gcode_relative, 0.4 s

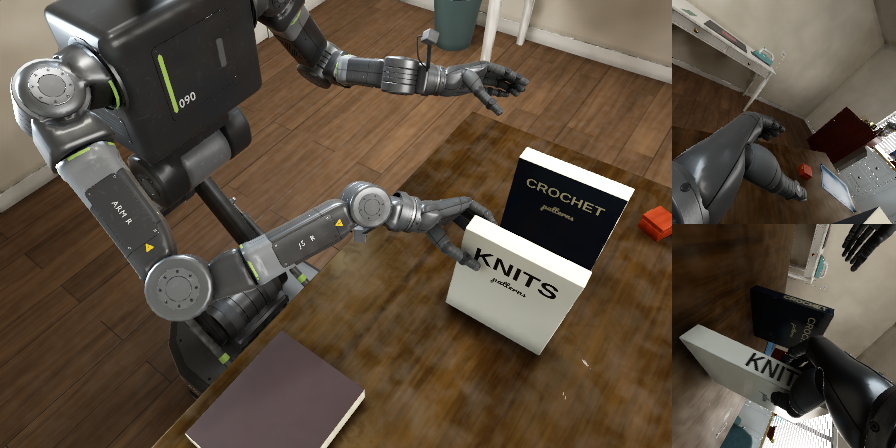R 587 101 171, 89 -2 -46, -1 100 -5, 28, tips 13 20 124, 23 63 125, 4 63 126, -13 62 122, -28 60 109. L 462 432 241, 97 0 -24, 0 -100 0, 91, tips 15 7 125, 21 -100 126, 4 -100 126, -13 -100 121, -28 -100 105. Camera 758 -452 887, -43 49 -76, 79 62 -5

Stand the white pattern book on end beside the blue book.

T1 G91 G1 X-0.4 Y-0.1 Z-2.6 A0.0 B0.0 C0.0 S32.2
T1 M100 (thumb) -1.8 -39.1 12.4
T1 M100 (index) 4.7 17.7 5.5
T1 M100 (middle) -0.4 11.8 3.9
T1 M100 (ring) -0.1 7.6 1.7
T1 M100 (little) 0.8 4.9 0.3
T2 G91 G1 X-0.4 Y-0.1 Z0.2
